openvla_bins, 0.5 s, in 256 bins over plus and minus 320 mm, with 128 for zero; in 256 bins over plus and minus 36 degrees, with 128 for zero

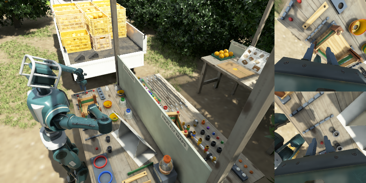R -343 286 1469, -1 76 65, 99 -8 11, 26. L -557 -22 1809, 0 79 61, 85 32 -42, 40. Base. Camera 1297, 0 -79 -61

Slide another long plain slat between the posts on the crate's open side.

158 160 103 135 183 169 60 128 128 128 128 128 128 92 128 128 128
